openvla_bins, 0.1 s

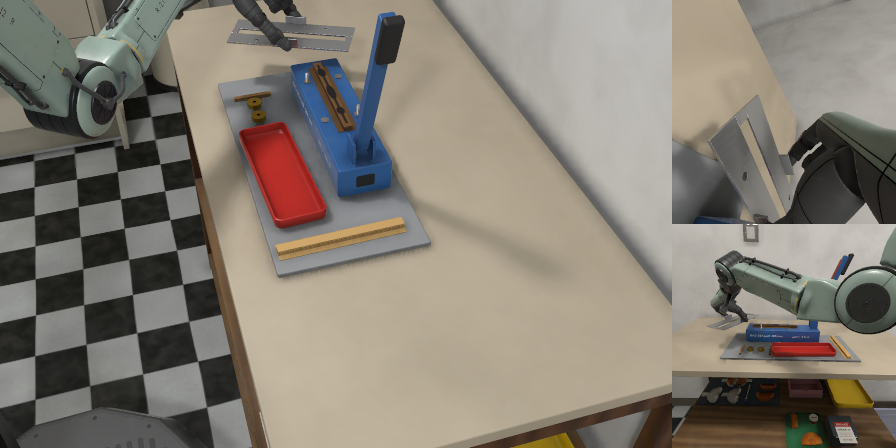R -86 -362 1409, 66 60 46, 15 -70 70, 53, tips 20 7 149, 20 104 150, 8 54 76, -13 52 67. Camera 838, -1 -72 -69

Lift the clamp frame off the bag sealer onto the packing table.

122 122 140 128 117 116 84 128 128 128 128 128 128 128 128 128 128 128 128
